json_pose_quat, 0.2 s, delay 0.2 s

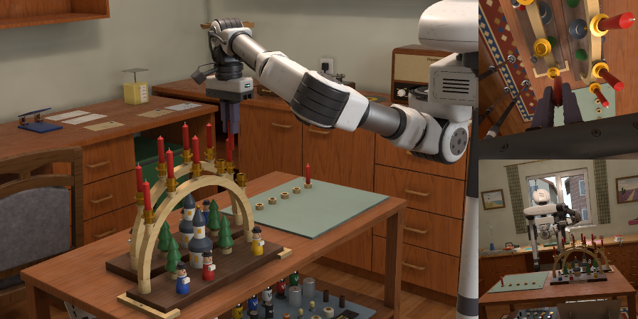R 694 132 321, 0 -1 -100, 98 -19 0, 13. Base. Camera -143 1484 706, 50 -82 -28, -86 -51 -3
{"arm": {"position": [0.694, 0.132, 0.321], "rotation": [0.002, 0.770, 0.638, -0.002], "gripper": 0.013}, "base": [0.000, 0.000, 0.000]}

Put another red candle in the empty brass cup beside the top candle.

{"arm": {"position": [0.689, 0.189, 0.328], "rotation": [0.000, 0.769, 0.639, -0.001], "gripper": 0.000}}
